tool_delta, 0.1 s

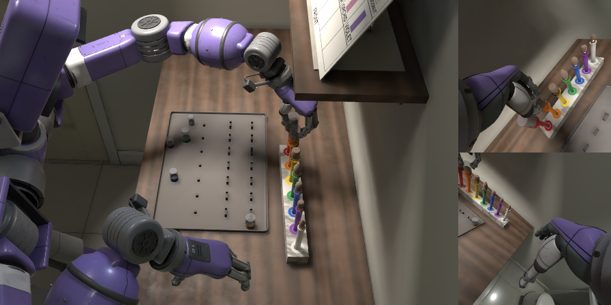R -44 793 376, 0 100 0, 99 0 13, 96, tips 15 -12 123, 21 106 124, 4 106 125, -13 107 122. L 158 873 808, 0 100 0, -90 0 43, 21, tips 15 -28 124, 23 -64 125, 6 -62 126, -10 -42 56. Base. Camera 1055, -1 77 64, 100 1 0

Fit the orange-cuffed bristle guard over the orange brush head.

L500499511500500500485t501489497i499506498m500506498r500500500
